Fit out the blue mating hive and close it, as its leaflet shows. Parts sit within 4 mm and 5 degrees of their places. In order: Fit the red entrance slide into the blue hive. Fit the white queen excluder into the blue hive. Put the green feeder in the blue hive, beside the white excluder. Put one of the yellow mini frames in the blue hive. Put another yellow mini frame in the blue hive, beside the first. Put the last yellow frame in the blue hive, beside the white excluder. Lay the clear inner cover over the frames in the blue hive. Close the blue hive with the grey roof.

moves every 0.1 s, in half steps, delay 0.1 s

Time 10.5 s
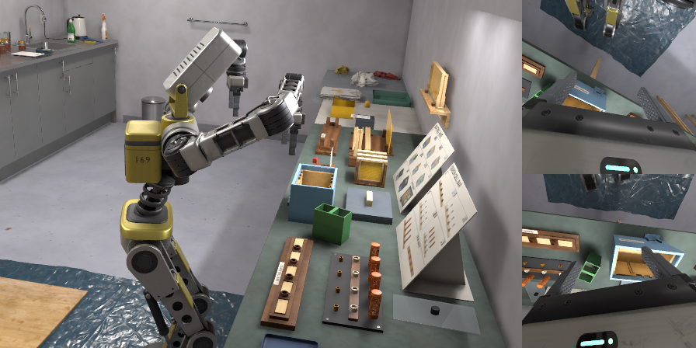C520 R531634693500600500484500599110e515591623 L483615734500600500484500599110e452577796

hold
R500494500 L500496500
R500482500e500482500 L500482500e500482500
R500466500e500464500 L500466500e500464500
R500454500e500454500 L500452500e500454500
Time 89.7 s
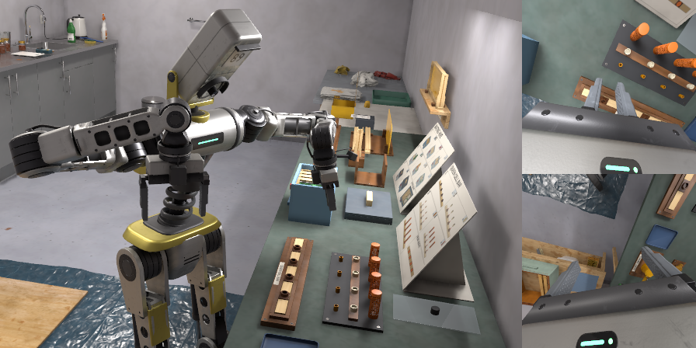C520 R471622519500600500593500537110e403590510 L566660638524597502510500401025e557616709

B524501544
R497500500 B521501539
L500500500 B518500533
B515500527
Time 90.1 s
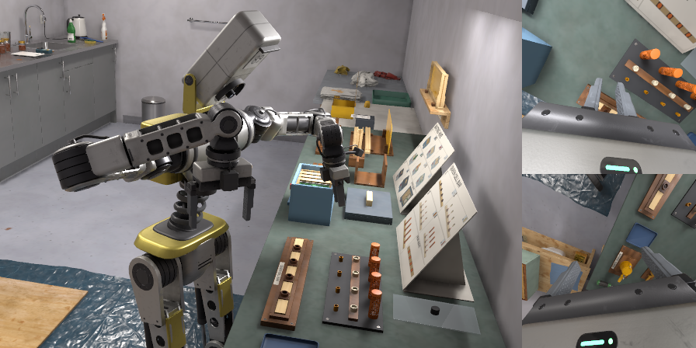C520 R491622516500600500588500548110e425590499 L572660646523597505522500402025e555616715

B512500521
B509500515
R497500500 L498500499 B506500510
R497500500
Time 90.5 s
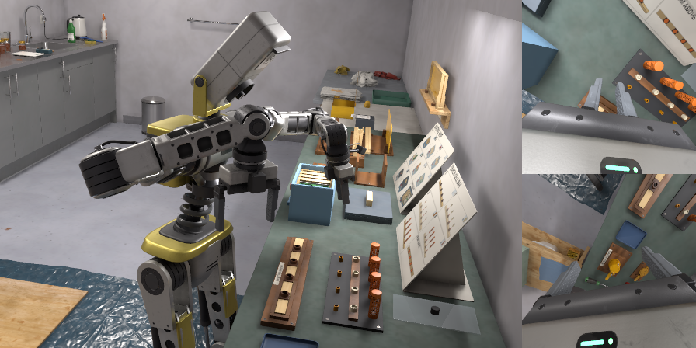C520 R500622516500600500585500552110e434590496 L574660649523597506527500404025e554616717

hold
hold
L513502479501504498500
L530506454501508496504
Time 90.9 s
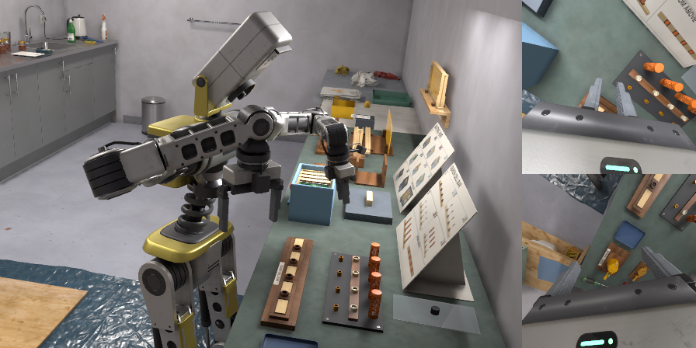C520 R499622516500600500585500552110e435590496 L575660648523597506526500403025e555617715

L545508428501512493500
L554510412502516491503
L558510404502518491500
L560510401501516490500
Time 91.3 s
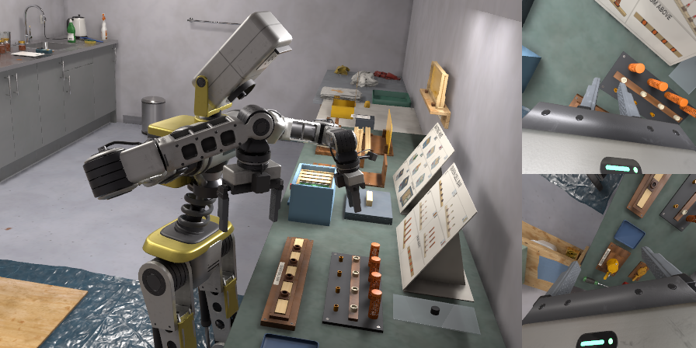C520 R500622516500600500585500552110e435590496 L586662630529596505515500401032e566626698

L562510403501516490500
L562512403499518489505
L560510401499518489500
L560510401499518489500
